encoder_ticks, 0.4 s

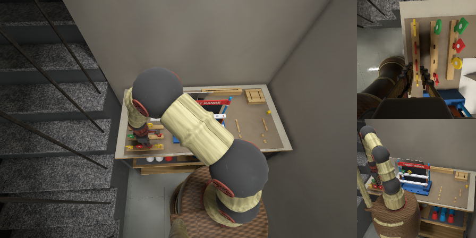R joints -41 20 44 94 0 21 -43, 402 327 116, 0 0 -100, 100 -9 0, 20. Torso joints 322. Base. Camera 41 187 1035, 48 -7 -88, -14 -99 0
1579,2281,2543,3120,2047,2291,1555,20,322,0,0,2048

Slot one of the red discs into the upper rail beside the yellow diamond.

1580,2334,2560,3087,2047,2257,1554,0,322,0,0,2048
